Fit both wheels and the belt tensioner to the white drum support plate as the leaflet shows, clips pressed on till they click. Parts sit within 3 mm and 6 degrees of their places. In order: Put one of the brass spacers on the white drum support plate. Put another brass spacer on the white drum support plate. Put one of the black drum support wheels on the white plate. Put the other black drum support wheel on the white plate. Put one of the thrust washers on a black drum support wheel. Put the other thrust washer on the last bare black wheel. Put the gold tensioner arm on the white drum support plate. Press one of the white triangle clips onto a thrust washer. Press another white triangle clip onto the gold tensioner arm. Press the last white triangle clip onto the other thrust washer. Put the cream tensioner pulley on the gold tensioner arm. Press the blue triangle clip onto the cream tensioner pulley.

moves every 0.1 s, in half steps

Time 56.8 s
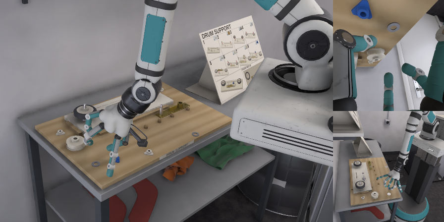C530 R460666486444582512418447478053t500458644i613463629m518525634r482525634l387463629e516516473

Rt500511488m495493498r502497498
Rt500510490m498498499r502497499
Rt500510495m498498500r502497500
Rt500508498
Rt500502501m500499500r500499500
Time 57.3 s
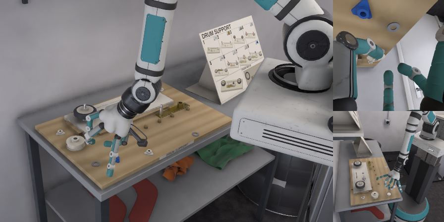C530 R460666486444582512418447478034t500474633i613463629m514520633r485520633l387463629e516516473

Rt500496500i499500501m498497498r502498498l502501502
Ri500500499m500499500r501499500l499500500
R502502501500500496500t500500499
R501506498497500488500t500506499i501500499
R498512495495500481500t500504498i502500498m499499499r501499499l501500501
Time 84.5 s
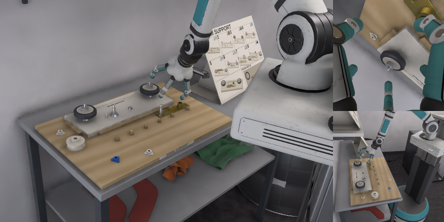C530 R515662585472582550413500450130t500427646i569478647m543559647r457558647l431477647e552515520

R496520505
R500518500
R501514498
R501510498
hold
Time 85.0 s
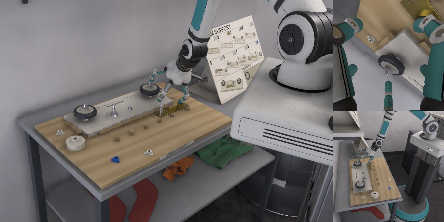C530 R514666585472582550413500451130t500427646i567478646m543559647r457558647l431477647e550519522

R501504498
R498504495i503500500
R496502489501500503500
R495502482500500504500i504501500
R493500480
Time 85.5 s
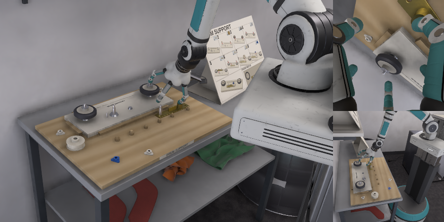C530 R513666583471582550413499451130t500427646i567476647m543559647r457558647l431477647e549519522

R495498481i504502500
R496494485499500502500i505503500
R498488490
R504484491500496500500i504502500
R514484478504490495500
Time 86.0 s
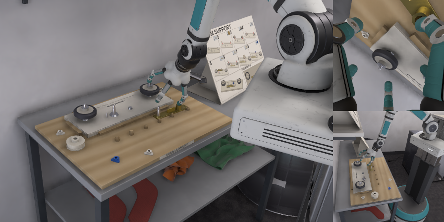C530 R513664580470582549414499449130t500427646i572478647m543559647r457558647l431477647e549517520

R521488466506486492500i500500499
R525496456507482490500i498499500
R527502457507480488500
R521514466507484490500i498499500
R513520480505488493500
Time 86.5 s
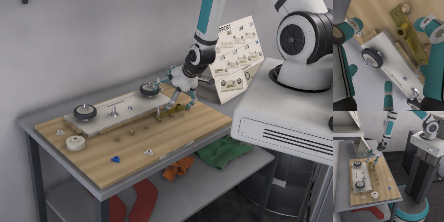C530 R519665570470582549423511436130t500427646i570478646m543559647r457558647l431477647e550514518

R507514490
hold
hold
R503500499498500499500t500502500i498501500m499499500
R502500501496500498500t500505500i495502500m497496500r502497499l503501499
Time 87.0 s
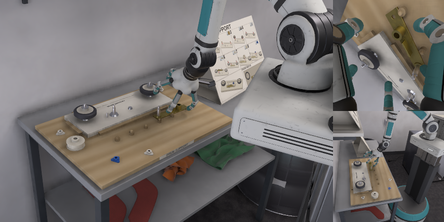C530 R519667569471582549425511435128t500428646i568478646m543559647r458558647l431477647e550516519

R502500501494500498500t500508500i492503500m495493500r504494499l507502499
R504500502495502496500t500510500i490503500m494492500r506492500l509503500
R504502502495502496500t500508500i489503500m493491500r506492500l510504500
R502502501493500497500t500506500i489504500m493491500r507491500l510504500
R504502500491500496500t500505500i489504500m493491500r507491500l511504500
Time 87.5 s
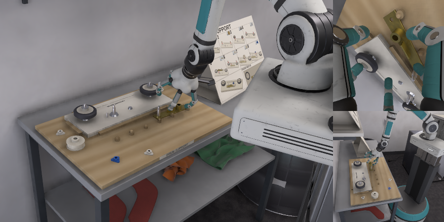C530 R520667570474586544425510435100t500440646i553483646m533546647r466546647l445482646e550515519

R506502501492500494500t500505500i489504500m493491500r507491500l511503500
R504502502492500494500t500506500i489503500m493491500r507491500l511503500
R504504502490502493500t500508500i489503500m493490500r507491500l511503500
R504504502490502493500t500510500i489504500m493490500r507490500l511504500
R504504502489500495500t500511500i489504500m493490500r507490500l511504500
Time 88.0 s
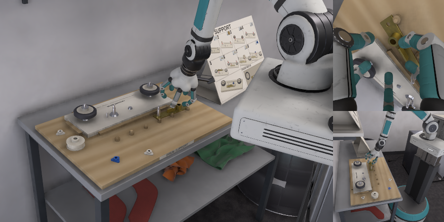C530 R521669570479591536425509435068t500452646i537488647m523532647r477533647l461487647e550515520

R506504502489500495500t500511500i489504500m493491500r507490500l511504500
R506504502490502493500t500511500i489503500m493491500r506491500l511504500
R506504501490502493500t500511500i493502500m494491500r506491500l511504500
R504504502490500493500t500511500i495501500m497495500r503495500l505502500
R504504502489500495500t500510500i496501500m498497500r503496500l505501500
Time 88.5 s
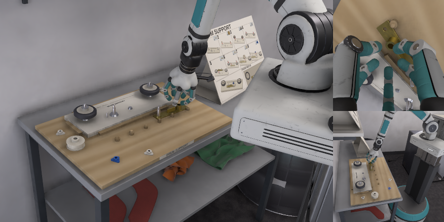C530 R522671571485595527425506434038t500470646i525492647m515520647r485521647l475492647e551516521

R506504502489502495500t500501500i496501499m497496499r503497499l504501499
R506506502490502493500t500503498i491503496m494493496r506492496l510503496
R506504502490500493500t500503500i499500500m500500499r500499500l501500500
R504504500490500493500t500501500i500501500m500499500r500499500l501500500
R504504502489502495500t500503499i497501499m498497499r502497499l503501499
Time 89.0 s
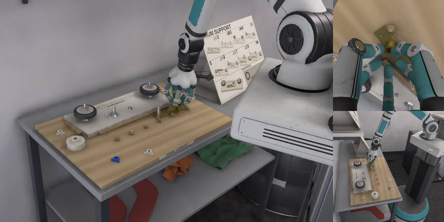C530 R523673571490598517424504435029t500474646i520494645m512517645r488517646l480493646e550519522

R506506502489502495500t500501500i502499501m502502501r499502501l498499501
R506506502492500494500i500500501m500501500r500501500l499500500
R504504502492500494500t500503499i497501498m498498498r502498498l503501498
R503504499491500496500t500501501i502499501m501502501r498502501l498499501
R504506502491500496500m502503502
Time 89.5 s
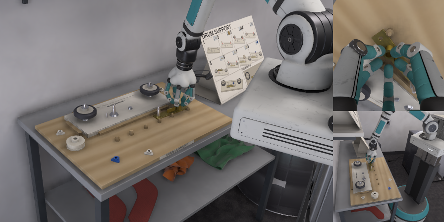C530 R524674572495600509424502435026t500477646i519493645m512517645r488516645l481493645e550522524

R504506500491502496500i504499502l496499502
R502504501493502495500
R503504499493500495500
R503504499494500498500
R503504499494500498500
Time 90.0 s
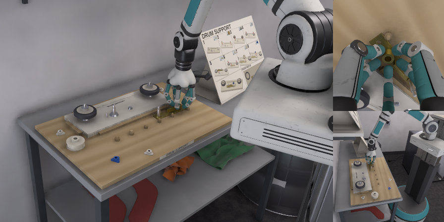C530 R524676572499600502424500435030t500476647i522493647m513519647r486518647l478493647e550525526

R500504500496500498500
R500506500496500498500
R501506498
R501506498
R501506498
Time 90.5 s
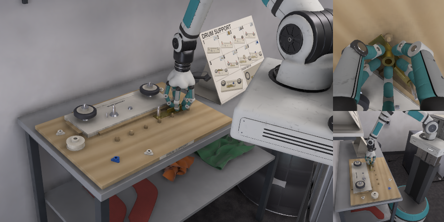C530 R524678572500600500424500435030t500476647i522493647m513519647r486518647l478493647e549527527

hold
R503500499
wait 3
Rt500504500i497501500m498497500r502497500l503501500
Rt500505500i495502500m497496500r503496500l505502500
Rt500506500i495502500m497495500r503496500
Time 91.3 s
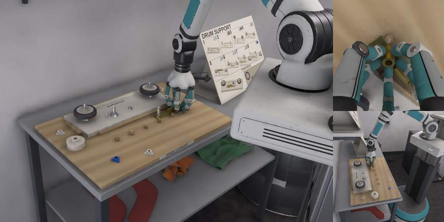C530 R524679572500600500424500435025t500480647i520494647m512517647r488517647l480494647e549528527

Rt500506500i495502500m497495500r504496500l505502500
Rt500505500i495502500m497495500r504496500l505501500
Rt500501500i494502500m499499500r501500500l505501500
Rt500505497i494502497m495494496r504494496l506502497
R501500498t500514492i483505489m489484488r511484489l516505489
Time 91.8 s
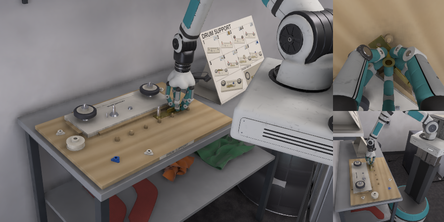C530 R524679572500600500424500435019t500483647i515495648m510514648r490515648l484495648e549528527

Rt500521487i474508480m483476480r517476480l526508480
Rt500522486i472509479m483475479r518475479l528509479
R501492498500502500500i473509479r517475479
R502480496
R495470496500510500500
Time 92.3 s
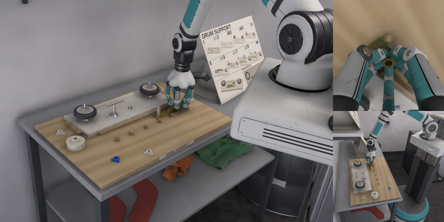C530 R524678572500600500423500436015t500485646i514495646m509513646r491514647l486495646e549527527

R488470493500526500500
R478472491500538500500
R471474487500548500500
R467478486499554502500
R464480482499556502500
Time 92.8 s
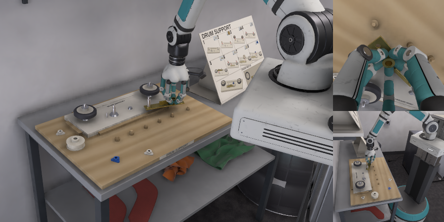C530 R518671570500600500405500468015t500485646i514495646m509513646r491514647l485496646e547522523

R463480484499556502500i474510480m484475479r515474479l527509480
R463482484500556500500
R463486484500556500500
R461486483499556502500
R463486484501556503500
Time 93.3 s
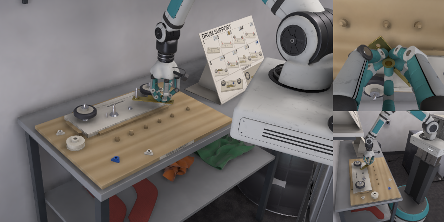C530 R507667566500600500402500520015t500485646i514496646m509513646r491514647l485496646e542521519

R463486484501556503500
R463486484499558502500
R461486483499558502500m485474480
R461488483502556501500
R461490483502556501500
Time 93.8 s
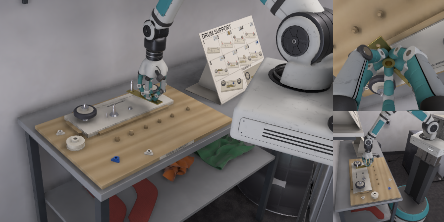C530 R497664561499600501426499567015t500485646i514496646m509513647r491513647l485496646e538520514

R463490484501556503500
R463490484499556502500
R463490484500558500500
R461490483502558501500
R461492483502556501500
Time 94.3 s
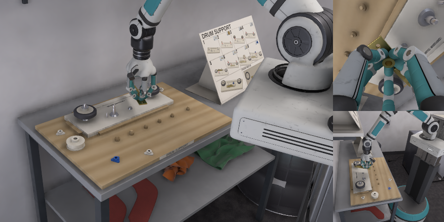C530 R486663557500600501471499596015t500485646i514496646m509513647r491513647l485496646e533521511

R463492484502556501500
R463492484502556501500m485474479r514473479l527510480
R461492483501556503500
R461494483501558503500
R463496484500558500500
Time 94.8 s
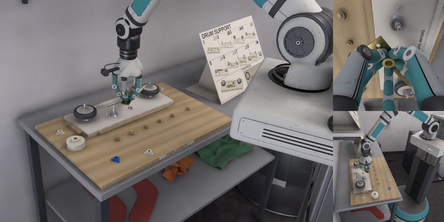C530 R475661553500600502524498597015t500485646i514496646m509513647r491513647l485496646e528523507

R465498485500554500500
R467500486502550501500
R471500487502546501500
R474500489500538500500
R482506492500530500500
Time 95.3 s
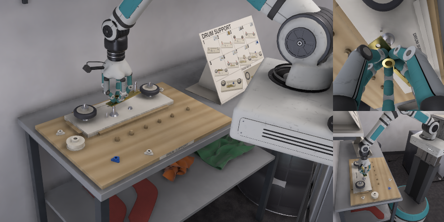C530 R466662549501600502564498577015t500485646i514496646m509513647r491513647l485496646e524527505

R489508495502524501500
R495506496502514501500
R499500497500506500500
hold
R502498501
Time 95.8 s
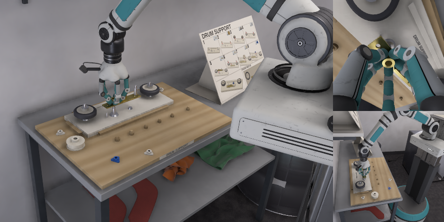C530 R464664549501600502573498569015t500485646i514496646m509513647r491513647l485496646e522529505

hold
R503498499501500498500i474511479m486473479
R504500502503502497500
R502504501
R502506501
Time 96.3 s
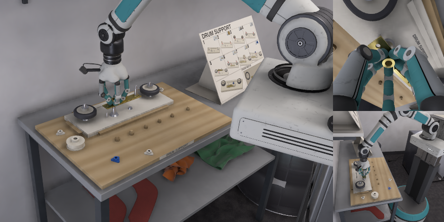C530 R465665549503600503573496568015t500485646i514496646m509513647r491513647l485496646e522530505

R503508499
R503508499
R503508499
R503508499
R502508501
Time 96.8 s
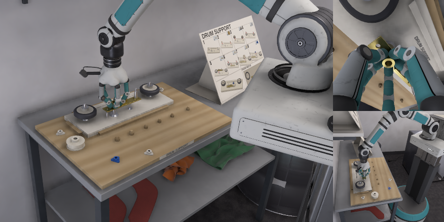C530 R465668549503600503573496568015t500485646i514496646m509513647r491513647l485496646e521532505

R500506500
R502506501
R503508499t499520487i474511480r513472478
R503508499
R502508501
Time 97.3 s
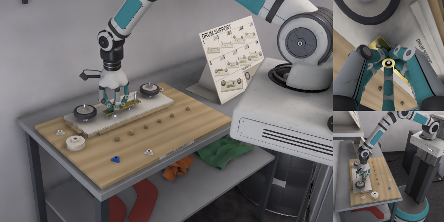C530 R465670549503600503573496568015t500485646i514496646m509513647r490513647l485496646e520534506

R502508501
R503508499
R503506499
R503506499
R503506499
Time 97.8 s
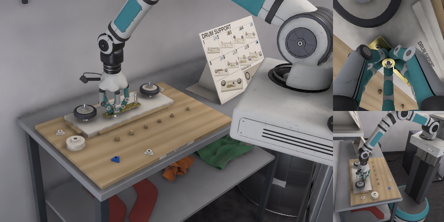C530 R465673549502600503573496568015t500485646i514496646m509513647r490513647l485496646e520536506

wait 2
Rt499516491i480509486m489480486r512479485l521508486
Rt500505497i493503496m496492496r504492496l508503496
Rt500499500i500499500m501500500r499500500l499500500
hold
Ri500500499m500500499r499500499
Rt500499499i500500499m500500499r500500499l500500499
Rt500497499i502500499m501502499r498502499l498499499
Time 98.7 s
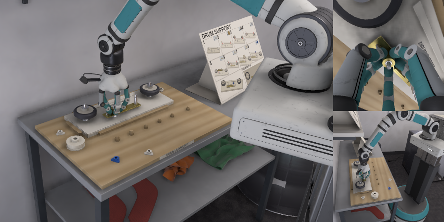C530 R465674549503600503573496568020t500483646i516495646m510515647r489515647l483495646e520536506

Rt500493500i507498500m504505500r496505500l494498500
Rt500492501i508498500m504505500l493498500
Rt500492501i505498500m503503500r498502500l495498500
Rt500492502m501500500l498499501
Ri500500501l500500501
R499496497t500493503
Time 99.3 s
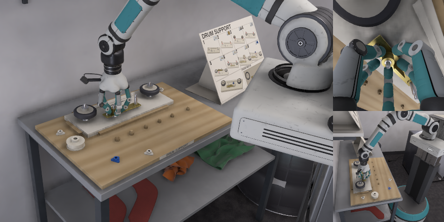C530 R465674549503600503573496568030t500478644i523493646m514519647r486519646l477493647e520536506

R499490497t500492503
R499482497t500492504
R501470498
R503460503499500502500
R512452514497500503500t500502500
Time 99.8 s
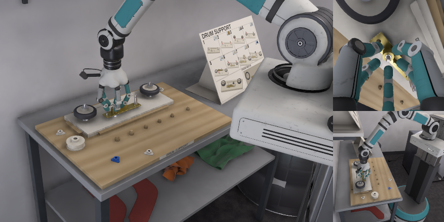C530 R465668549502600503573496568035t500471648i523493647m514519647r486519646l477493647e521532505

R518448523497500503500t500505499
R518454523497500503500t500505498
R514466519
R509480510497500501500
hold
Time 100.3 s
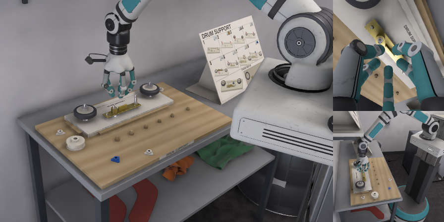C530 R468658554500600500573500568031t500476646i523493647m514519647r486519646l477493647e526526507

hold
hold
Rt500497501i505498501m502503501r498503501l496498502
Rt500481506i525492506m511516506r489515506l474492506
Rt500462506i560480500m525534506r475534506l440480500
Rt500444500i576475485m530542500r470542501l424475485
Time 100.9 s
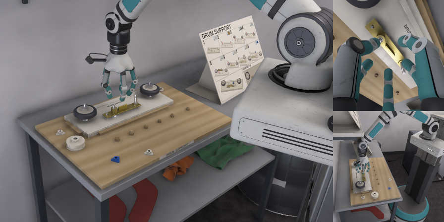C530 R468658554500600500573500568070t500456652i549484653m525535653r475535652l451484653e526526507

Rt500453494i556482482m528538494r473538494l444482482
Rt500474493i528491486
Ri513496491l487496491
Rt500498499i510497493l490497492
Ri508498493l493498494
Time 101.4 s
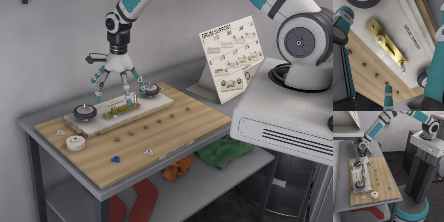C530 R468658554500600500573500568158t500411646i609465633m553572647r448572647l391464632e526526507

Rr499501500
R507494509503506503500t500507500m498497500r502497500
R517484527508516508500t500511500i503499497m496495500r505494500
R530480548513528516500t500512500m495493500r506492500
R542484568516538522500t500509500m494492500r506492500
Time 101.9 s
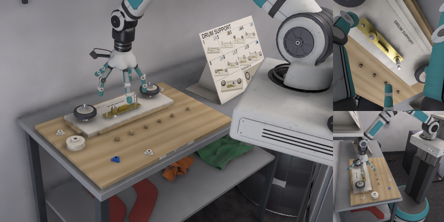C530 R471656560494600505580502559146t500421647i610465632m549567647r452566647l390464632e530522508

R551492583519544526500t500506500m494492500r502496500
R553496588519548526500m498497500r502496500
R552496588519548528500t500497500m498497500r502497500
R552498588517548527500t500499500
R553500590515548526500t500498500m500500499r501500500
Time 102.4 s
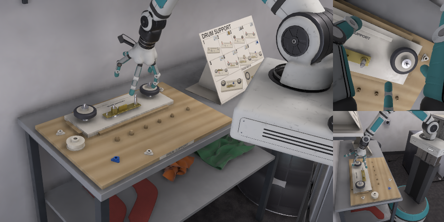C530 R484655584477593528596517521133t500425647i610465632m543559647r456560647l390464632e540519515

R553502590513546525500t500506501i502499498m497496501r504496501l499499498
R552504588511544524500t500501500i503499497m500500499r501499500l497499497
R552504588509544525500t500503500m498498500r501498500l497499497
R547502583508542523500t500499499m501501499r499501499l498499498
R544502574505536519500i504499496m501501500l496499496
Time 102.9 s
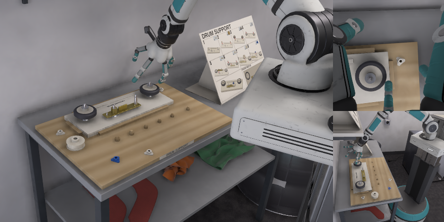C530 R496656609472584546590539483127t500428647i610465632m542558647r458558647l390464632e547524524

R538502558503528514500
R529500543500520511500r499501500
R518498525499512506500
R509498510
hold
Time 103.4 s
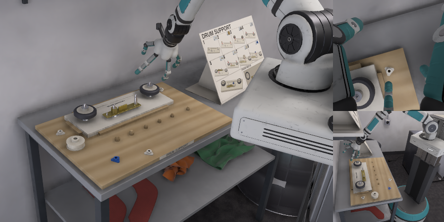C530 R502656619473582550583546468130t500427646i611465631m543559647r457559647l390464632e550528528

hold
hold
R497512512
R491530522
R492540518
R496538509
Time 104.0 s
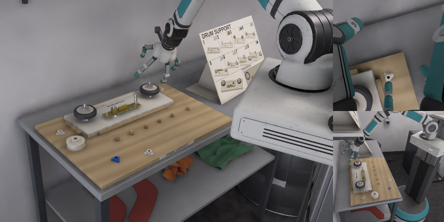C530 R501662623473582550583546469130t500427646i611464631m543559647r457559647l390464632e549535531

R499530502
R500522500
R501514498
R501510498
R502504496
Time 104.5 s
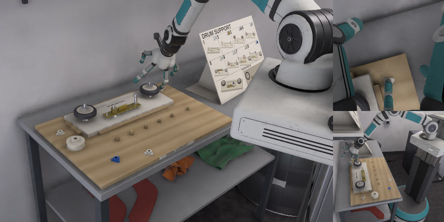C530 R500668624473582551583546469129t500427646i611464631m543559647r458558646l390464632e548540532

hold
R503502503
R502502510502500501500
R501502518503500499500r498503500
R501502522r499504500
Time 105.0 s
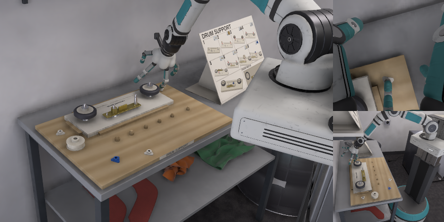C530 R501668626474582550583546469129t500427646i611464631m543559647r457557646l390464632e548541533

R503502529503502499500r499504500
R502502531
R502502527r500504500
R503500519504500500500
R504494511
